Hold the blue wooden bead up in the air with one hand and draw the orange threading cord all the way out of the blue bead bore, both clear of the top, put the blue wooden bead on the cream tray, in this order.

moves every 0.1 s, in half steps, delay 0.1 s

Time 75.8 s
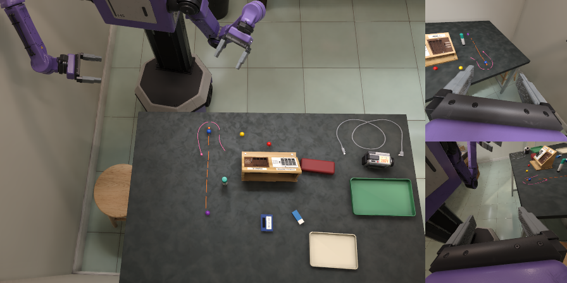C572 R367816437591541509509500400094e303734491 L499807437450545426418503557094e489854501

hold
B500500505
B501500517
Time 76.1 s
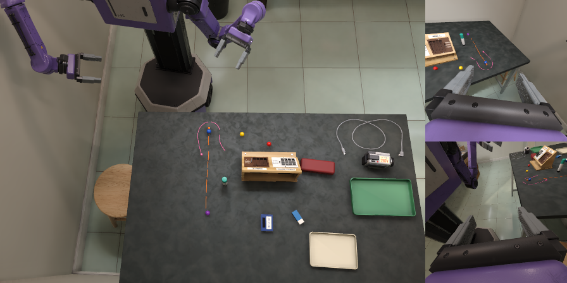C572 R367816437591541509509500400094e303734491 L499807437450545426418503557094e489854501

L501500501 B501500535
B502500551
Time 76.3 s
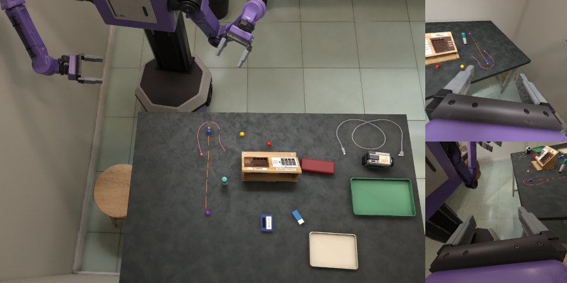C572 R369816436591541511512500401094e303734489 L501807440452545424416503555094e490854502

R504500499 B502500563
L503500503 B502500569
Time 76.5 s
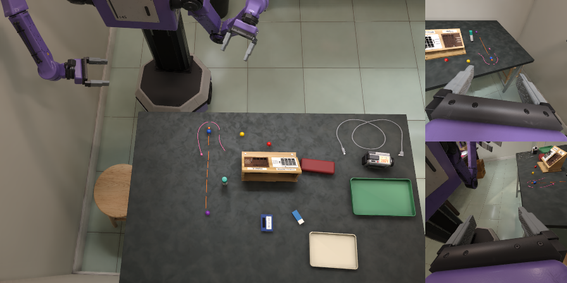C572 R377816433589541519520500402094e306734482 L508807447458545421412503548094e491854508

B502500571
B503500567
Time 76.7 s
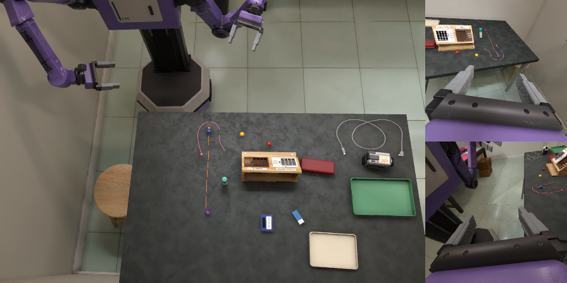C572 R387816430587541528530500405094e311734471 L516807458467545417408503539094e493854516

B502500558
B502500545
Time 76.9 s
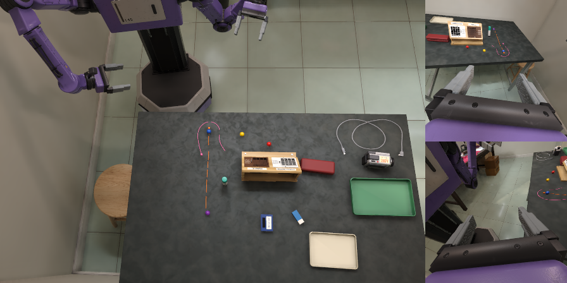C572 R396816428584541536539500408094e318734462 L522807469475544414404503529094e494854525

L499500499 B501500529
hold
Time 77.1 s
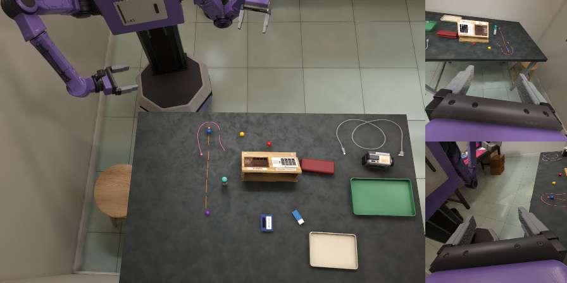C572 R403816428582541541545500411094e323734455 L526807475480544413403502524094e494854531

R496500501 L497500497
L497498497
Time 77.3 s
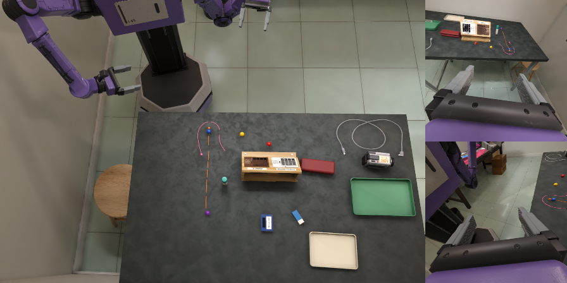C572 R404816428581541542546500411094e324734453 L527807477481544412403502522094e494854532

R497500500
hold
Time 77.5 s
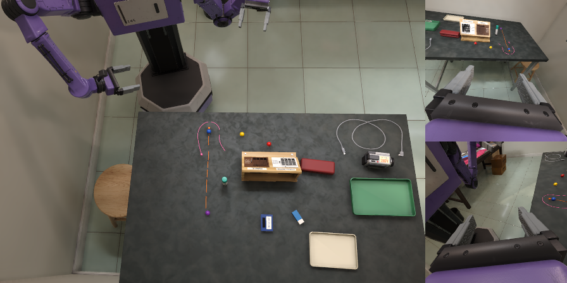C572 R403816428581541542546500411094e324734453 L526807476481545413403503523094e494854532

hold
hold
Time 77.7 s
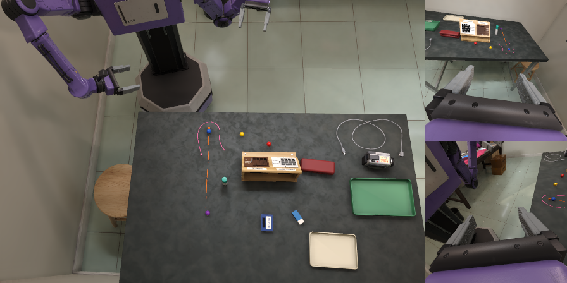C572 R403816428581541542546500411094e324734454 L526807476481545413403502523094e494854532

R501496499499500501460 L500500497501500499460
R520482489491502503460 L504506487510496499460
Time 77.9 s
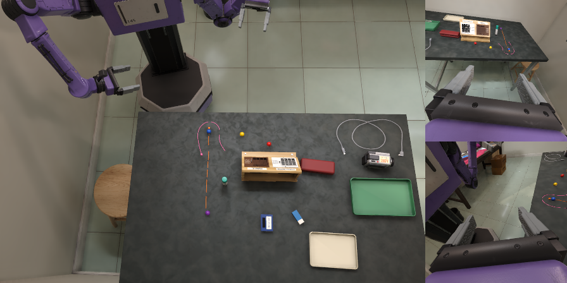C572 R403816428581541542545500411094e324734454 L526807476481545413403503523094e494854532

R540464478483504505460 L510512473521494499463e531482526
R563438464474504508475 L515518461533490496500
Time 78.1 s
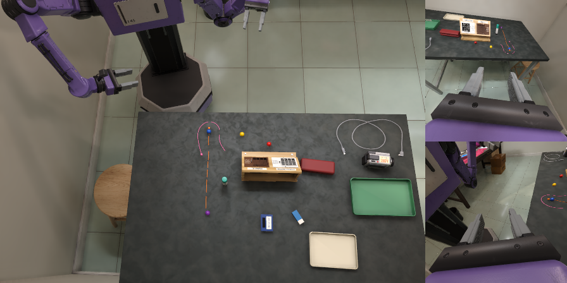C572 R404814427581542540545499411053e324734454 L526807475482547414402502522051e494854532

R573416455466506511500 L515522449543488495500
R573398449462508512500 L512524444547486494500
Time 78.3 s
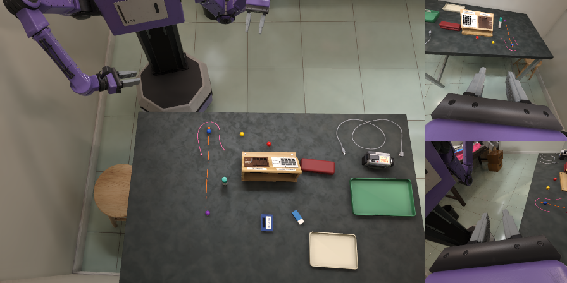C572 R409809424580547536544493411031e327731456 L528809471484555418402501520045e498852535

R563386447459508512500 L507524441548486495500
R552376447459508512500e548452570 L501524441547484494500e592430514
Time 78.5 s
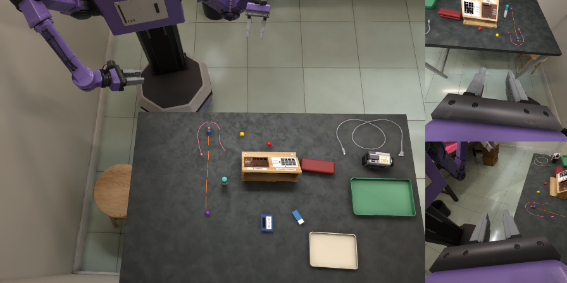C572 R416801419579554529543485411031e331727460 L529811467488566426401500516045e504848537

R542372448459508512500e547458572 L494522436545486492500e596418510
R535368453459508512500e545464570 L482522415534488495500e584428486
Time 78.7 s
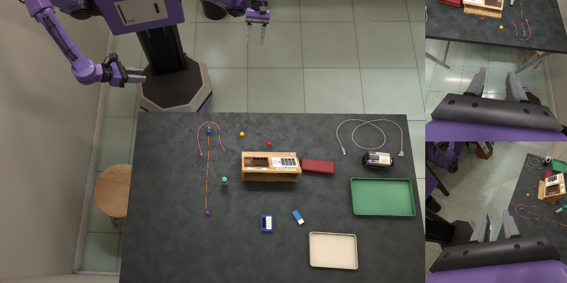C572 R420791415578560520542476412031e335723466 L529813462492576435401499512045e512843538

R531370454460508511500e533474557 L469524396520494498500
R523392461467506509500e516486537 L464522396508496500500
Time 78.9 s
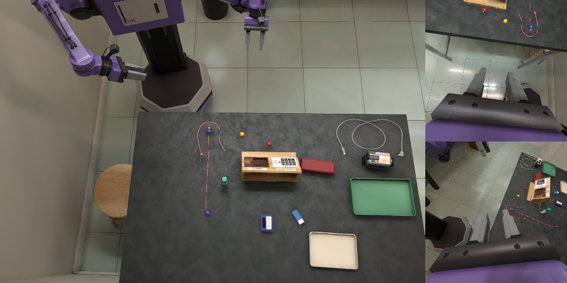C572 R423780411576564511541467415031e339719472 L527815455495582444400500509045e519836538

R518418469476506507500e503494517 L463518410
R513438476480504505500e497498506 L469514424500498497500e519484459
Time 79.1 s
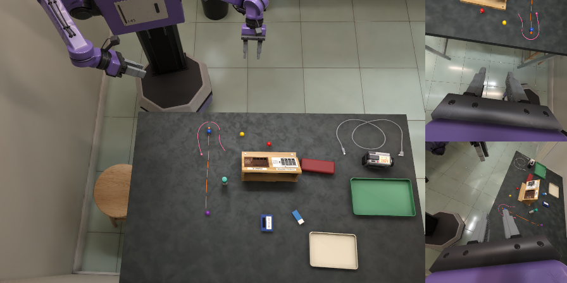C572 R425771408574567504540460418031e341718476 L524817446495584446400499508045e524833533

R513444479482504504500e499498501 L469512430e549428508
R515448480484504504500e504498501 L462514423e581352538
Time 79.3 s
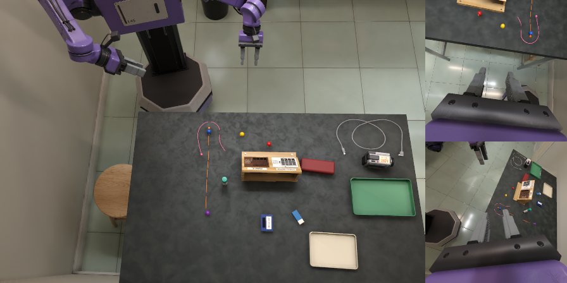C572 R426766406573568500540457419031e341718476 L522818440496584446400500508045e525832529

R516450482484504504500e511498503 L449518410e594288534
R513462485489502503500 L434524397e579258493
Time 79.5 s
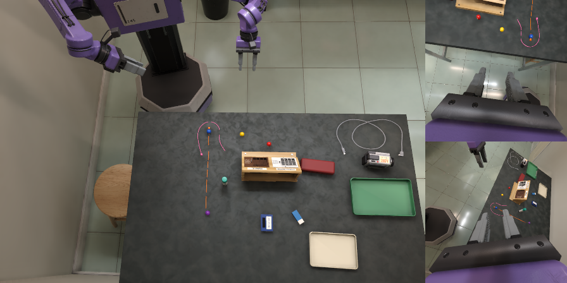C572 R427762404572569496540453421031e341717476 L520819434498584446400502507045e531823531

R507478490 L421528387e551256443
R502492493497500500500 L413534384e517288400
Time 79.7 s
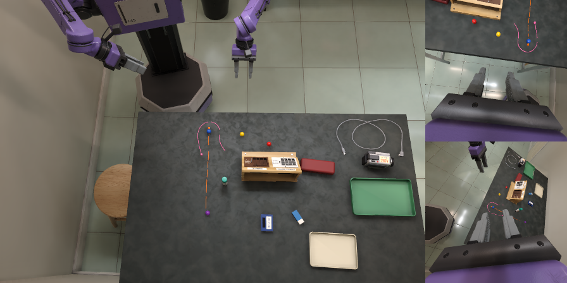C572 R429758403571570493540451423031e342717477 L515821426498584446400502507045e539803533

L406538382e491340367
L403542385e476396354
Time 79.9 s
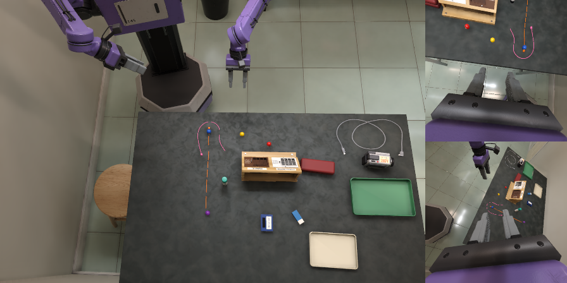C572 R429758403571570492540451423031e342717477 L508824416498584446400502507045e542783526

L402548389e465434351
R501500501 L403554394496502504500e453454356
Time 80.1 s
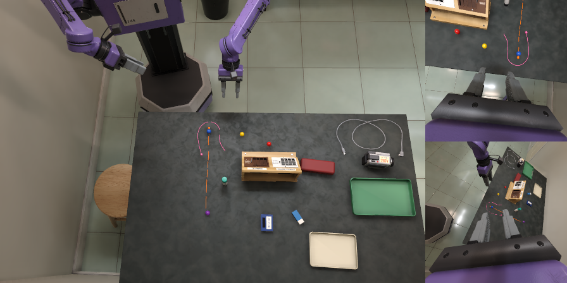C572 R428758402571570492540450423031e342717477 L501827406498584446400502507045e540772514

L403564399e443468360
L410570409e440486372
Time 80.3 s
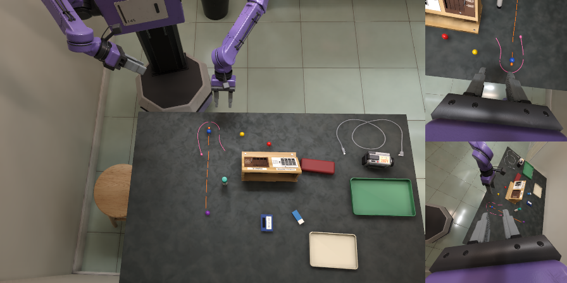C572 R429758403571570492540450423031e342717477 L493832398497584446400501507045e537767501

L421576424e441504387
L436574442
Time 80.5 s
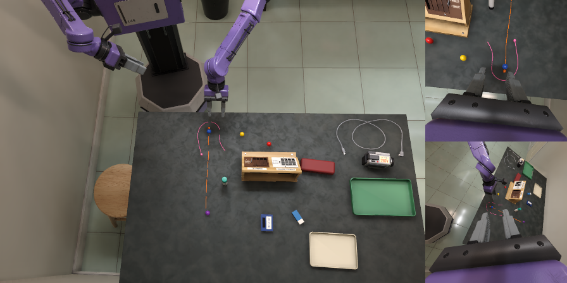C572 R428758403571570492540450423031e342717477 L486838390496584446400501507045e531765490

L453568460
L471550475
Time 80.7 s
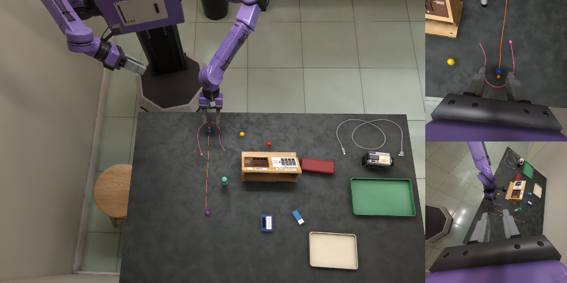C572 R428758402571570492540450423031e342717477 L481844386496584446400500508045e527766482

hold
hold
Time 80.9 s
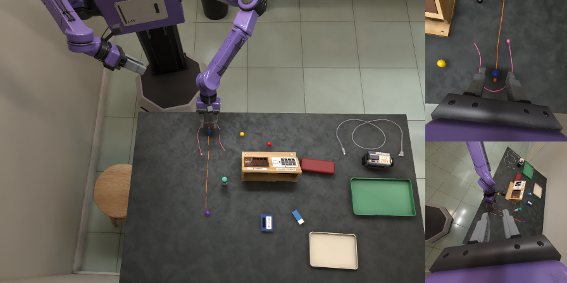C572 R429758403571570492540450423031e342717477 L479849384496584445400500508045e524768477

hold
hold
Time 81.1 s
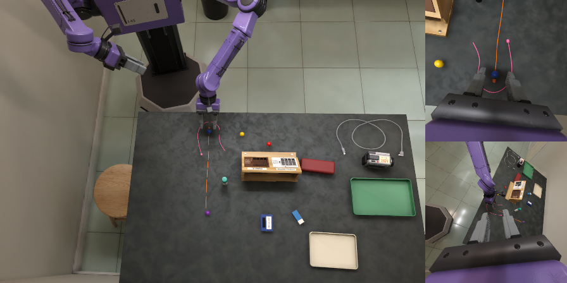C572 R429758403571570492540450423031e342717477 L478849383496583445400500508045e524769477

R500506500 L500506500
R500518500e500518500 L500520500e497514497
R500534500e500534500 L500534500e496530499
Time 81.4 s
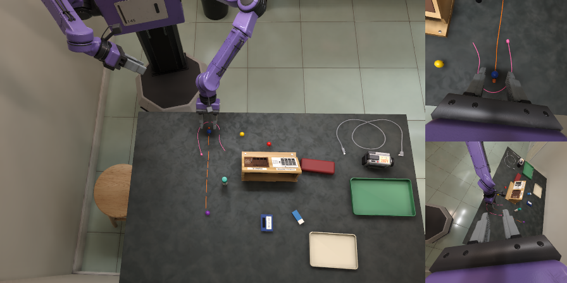C572 R429758403571570492540450423031e342717477 L478849383496583445400500508045e524769477

R500542500e500546500 L500542500e497540500
R500534500e500538500 L500534500e500536500
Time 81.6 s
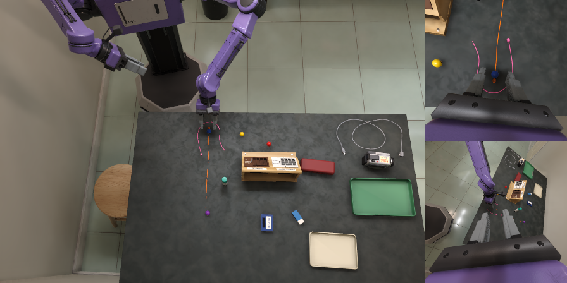C572 R429760403571570492540450423031e342719477 L478852383496583445400500508045e524771476

hold
hold
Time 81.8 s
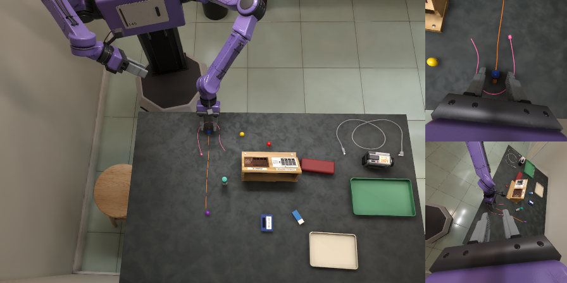C572 R429764403571570492540450423031e342723477 L478856383496583445400500508045e524774476

R499502501
hold
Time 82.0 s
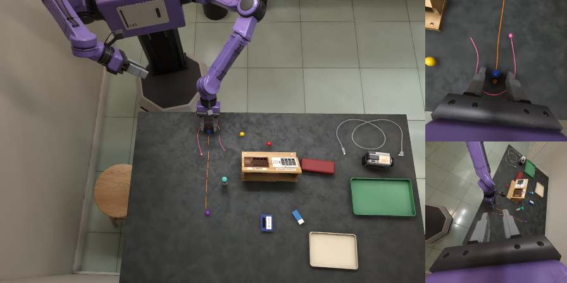C572 R429765403571570492540450423031e342724477 L478856383496583445400500508045e524775476

hold
hold
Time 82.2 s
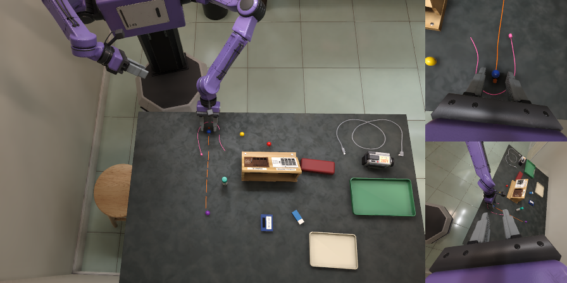C572 R428765403571570492540450423031e342724477 L478856383496583445400500508045e524775476

L499506490500496500500e489496488
L499512482497490500500e479494478
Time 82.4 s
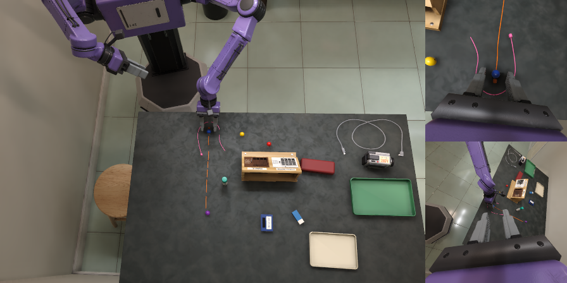C572 R428765403571570492540450423031e342724477 L478856383496583445400500508045e524775476

L498518477e474494473
L499520482e478496477
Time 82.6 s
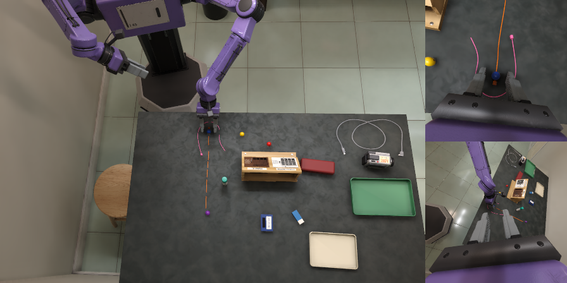C572 R429765403571570492540450423031e342724477 L478857382497583444400500505045e522775475

L499516490500498500500e485498484
hold
